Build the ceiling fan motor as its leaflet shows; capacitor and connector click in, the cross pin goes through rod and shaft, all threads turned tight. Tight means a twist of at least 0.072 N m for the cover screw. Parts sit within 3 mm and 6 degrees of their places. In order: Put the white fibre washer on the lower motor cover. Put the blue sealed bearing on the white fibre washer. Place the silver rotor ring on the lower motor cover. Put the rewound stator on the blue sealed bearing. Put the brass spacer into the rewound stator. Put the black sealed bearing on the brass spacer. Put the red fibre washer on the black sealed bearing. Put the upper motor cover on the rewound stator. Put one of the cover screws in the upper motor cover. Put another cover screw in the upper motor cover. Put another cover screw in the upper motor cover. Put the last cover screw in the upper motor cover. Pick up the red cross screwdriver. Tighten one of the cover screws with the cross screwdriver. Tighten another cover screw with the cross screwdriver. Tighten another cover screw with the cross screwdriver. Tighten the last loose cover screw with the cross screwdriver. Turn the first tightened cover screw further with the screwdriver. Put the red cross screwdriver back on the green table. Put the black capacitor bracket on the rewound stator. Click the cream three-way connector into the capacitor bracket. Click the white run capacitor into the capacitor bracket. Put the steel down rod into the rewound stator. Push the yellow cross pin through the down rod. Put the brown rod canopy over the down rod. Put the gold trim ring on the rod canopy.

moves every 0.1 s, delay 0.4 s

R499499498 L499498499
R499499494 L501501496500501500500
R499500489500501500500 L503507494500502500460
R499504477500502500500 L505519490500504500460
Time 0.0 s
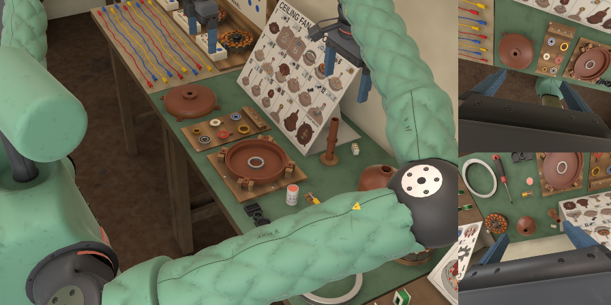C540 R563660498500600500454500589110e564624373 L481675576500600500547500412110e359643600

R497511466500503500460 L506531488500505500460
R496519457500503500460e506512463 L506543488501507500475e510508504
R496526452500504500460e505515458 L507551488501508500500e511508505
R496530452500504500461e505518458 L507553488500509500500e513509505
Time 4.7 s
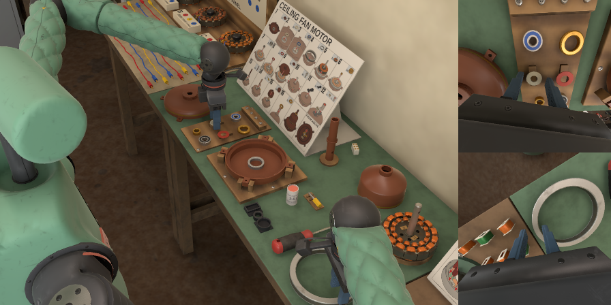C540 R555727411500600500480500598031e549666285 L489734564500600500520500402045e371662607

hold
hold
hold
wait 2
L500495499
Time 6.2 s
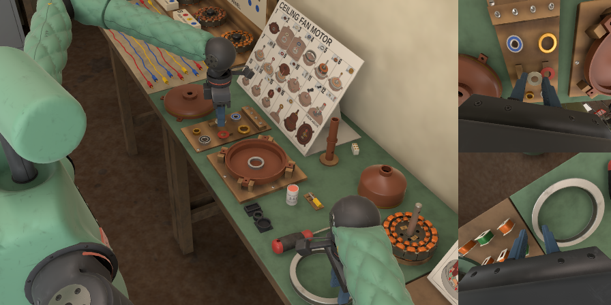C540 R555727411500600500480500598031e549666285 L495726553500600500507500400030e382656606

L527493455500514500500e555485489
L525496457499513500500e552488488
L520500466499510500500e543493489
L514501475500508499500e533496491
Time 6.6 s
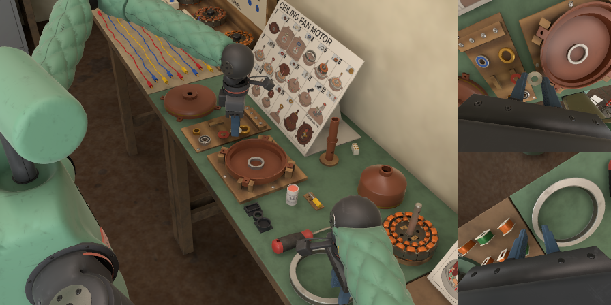C540 R555727410500600500480500598031e549666285 L506721534500600501486501401030e403646603

L509502484500505499500
L504501491499503499500
L501500496
L500499499500501500500
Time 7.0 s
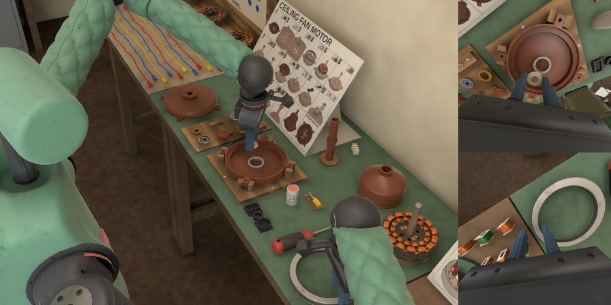C540 R555727410500600500480500598031e549666285 L515721519499600501471500404030e420642598

hold
hold
hold
hold
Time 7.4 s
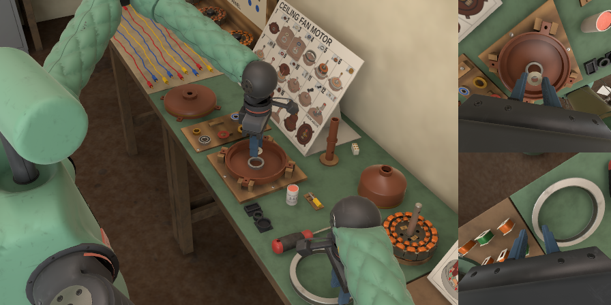C540 R555727410500600500480500598031e549666285 L517721517500600500468500405030e423642597

hold
hold
L498499501
hold
L498499501
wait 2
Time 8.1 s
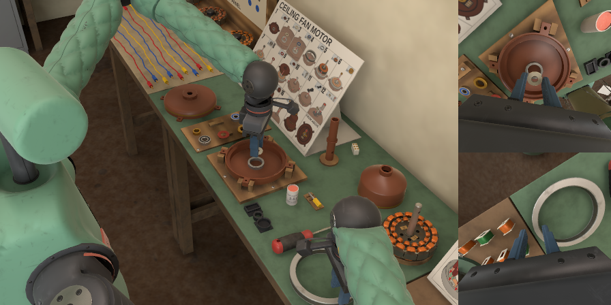C540 R555727410500600500480500598031e549666285 L517721517500600500468500405030e423642597

L499503500
L499508501
L498514501
L498517501
L498516501
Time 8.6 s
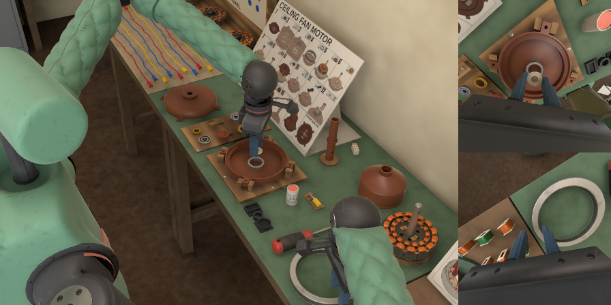C540 R555727410500600500480500598031e549666285 L517722517500600500468500405030e423642597

L498511501e505505500
L498507500
L499504500
hold
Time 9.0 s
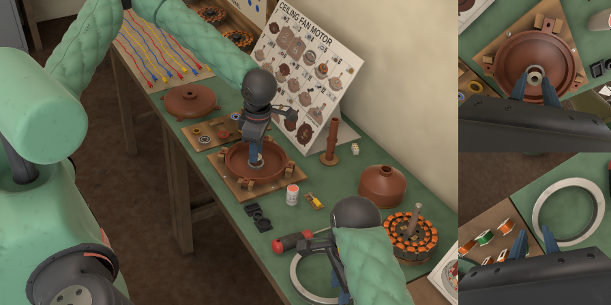C540 R555727410500600500480500598031e549666285 L516728517500600500468500405030e424645598

hold
hold
L499499500500500499507
hold
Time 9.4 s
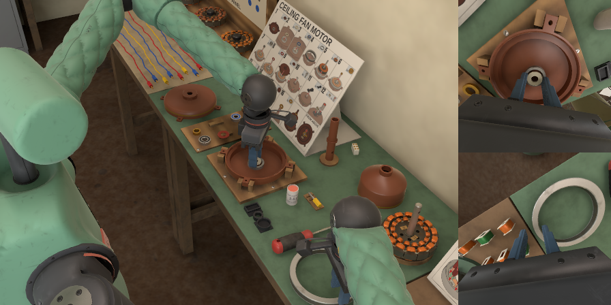C540 R555727410500600500480500598031e549666285 L516731517500600500468500405030e424646598

hold
hold
L499497500
L498492500
L498486502
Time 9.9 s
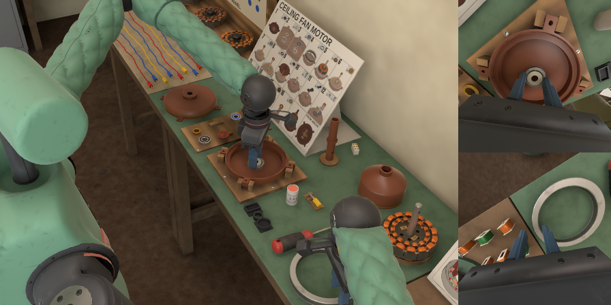C540 R555727410500600500480500598031e549666285 L516731517500600500468500405037e424646598

L496482510500497500500
L494481521500494500509
L490482536500490500500e471500507
L488484548500487500500e463503509
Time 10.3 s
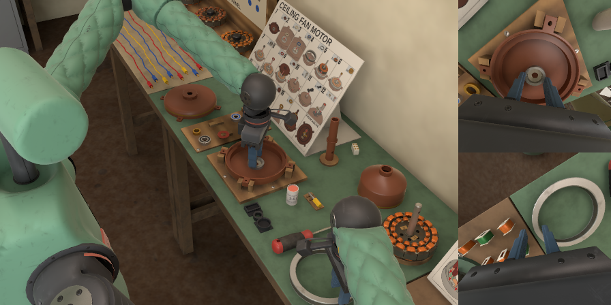C540 R555727410500600500480500598031e549666285 L516728517501600500468500405037e423645598

L486488555500485500500e458508510
L485491555500485500500e462512508
L485495556500484500500e462515508
L486499556500485500500e466514506
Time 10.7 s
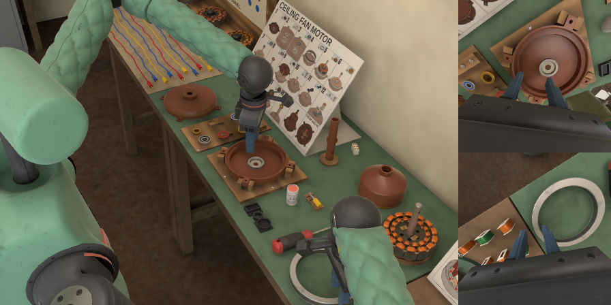C540 R555727410500600500480500598031e549665285 L513721531500600500481500402046e410645601

L487506553500486500500e471514505
L488510548500487500500
L490513537501489500500
L493512525501492500500
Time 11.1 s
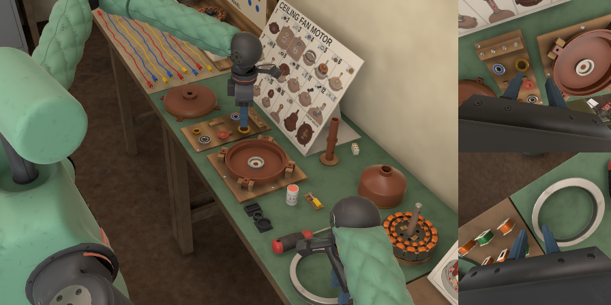C540 R555727410500600500480500598031e549666284 L508720553500600500502500400046e393650605

L496508513501495500500
L498504506
L499501502500499500500
hold
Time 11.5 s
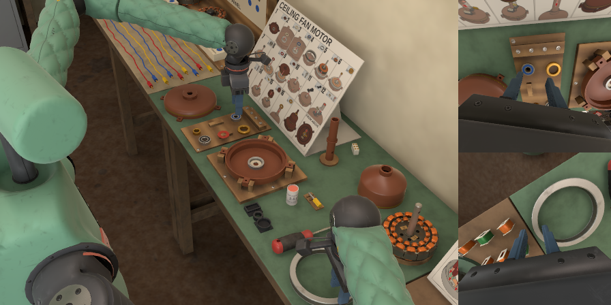C540 R555727411500600500480500598031e549666285 L504725569500600500518500402046e384656606

hold
hold
hold
hold
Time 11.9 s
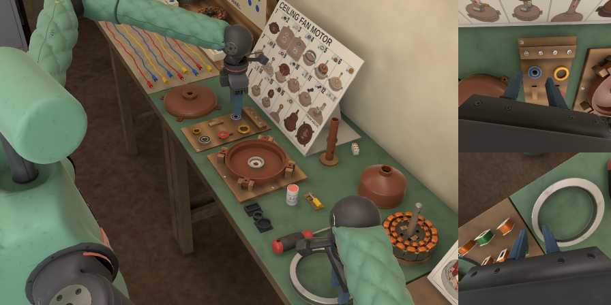C540 R555727411500600500480500598031e549666285 L504726572500600500520500402046e383657606

hold
L500498498
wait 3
L499505499
L499511499
L499516499e510502500
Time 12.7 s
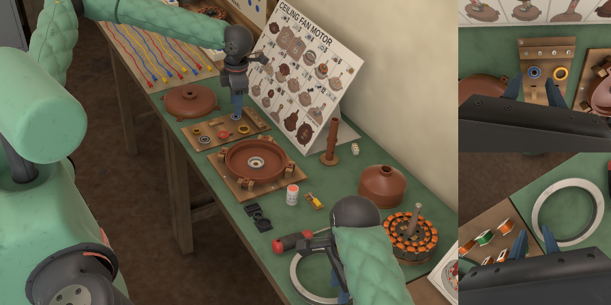C540 R555727411500600500480500598031e549666285 L504726571500600500520500402046e383656606

L500517499
L500513499
L499508499
hold
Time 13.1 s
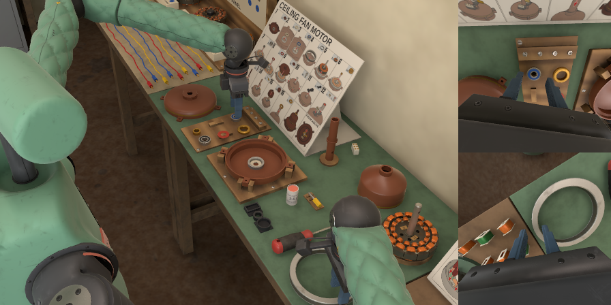C540 R555727411500600500480500598031e549666285 L504730571500600500520500402046e384657607

hold
hold
L500499500500500500481
hold
